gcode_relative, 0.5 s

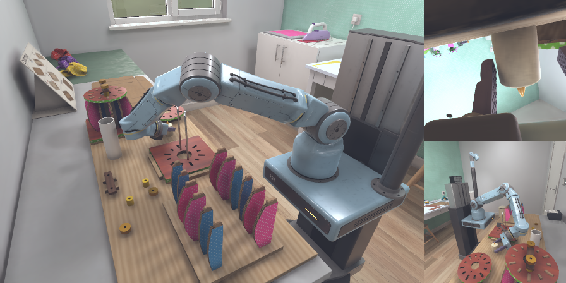R 423 -395 46, -76 -45 -47, 51 -86 0, 58. Base. Camera 677 475 540, -38 -76 -53, -89 45 0

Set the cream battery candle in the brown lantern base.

G91 G1 X0.7 Y-1.3 Z0.4 A0.0 B0.0 C0.0 S34.2
